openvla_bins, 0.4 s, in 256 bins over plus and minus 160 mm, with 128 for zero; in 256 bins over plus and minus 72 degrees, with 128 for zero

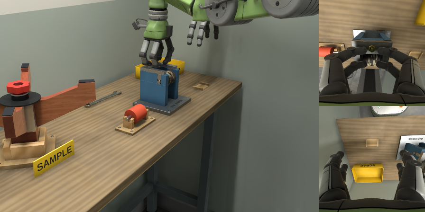R 159 -244 1241, -3 92 39, -52 32 -79, 126, tips 18 -74 147, 18 74 147, -18 74 147, -18 -74 147. L -8 -130 1117, -2 92 39, 50 -33 80, 22, tips 18 19 130, 18 -19 130, -18 -19 130, -18 19 130. Base. Camera 447, 3 -92 -39

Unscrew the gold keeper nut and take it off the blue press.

128 128 128 128 128 128 255 128 128 128 128 128 128 128 128 128 128 128 128 128 128 128 128 128 128 22 128 124 128 128 133 128 128 133 128 128 123 128 128 128 128
